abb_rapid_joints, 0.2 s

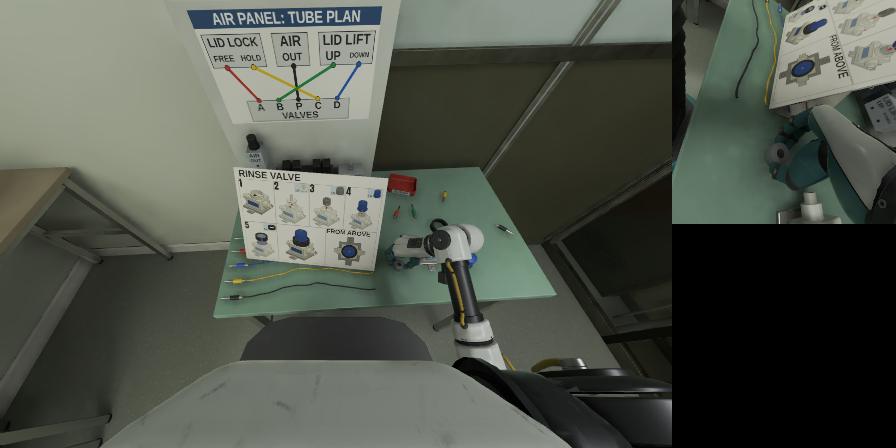R joints -3 18 115 51 -91 -54, 356 -202 874, 0 0 -100, 36 93 0, 24, tips 15 26 124, 24 65 125, 6 65 125, -10 42 56, -22 42 51. Torso joints 442. Base. Camera 62 -4 1533, 56 0 -83, 0 -100 0
MoveAbsJ [-3.1,17.9,115.4,50.6,-90.7,-54.3], vmax, fine, tool0;
g_MoveTo 24.3;
Set_thumb [15.1,25.8,124.0];
Set_index [24.0,65.4,125.4];
Set_middle [6.3,64.6,125.3];
Set_ring [-10.0,42.3,56.0];
Set_little [-21.9,41.8,50.5];
Set_torso [442.1];
Set_base [0.0,0.0,0.0];

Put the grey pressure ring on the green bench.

MoveAbsJ [-3.1,18.0,115.5,50.7,-90.8,-54.2], vmax, fine, tool0;
g_MoveTo 26.5;
Set_thumb [15.1,23.7,124.0];
Set_index [24.0,67.4,125.4];
Set_middle [6.3,66.6,125.3];
Set_ring [-10.5,41.7,56.7];
Set_little [-21.4,41.4,50.8];
Set_base [0.2,0.0,0.0];
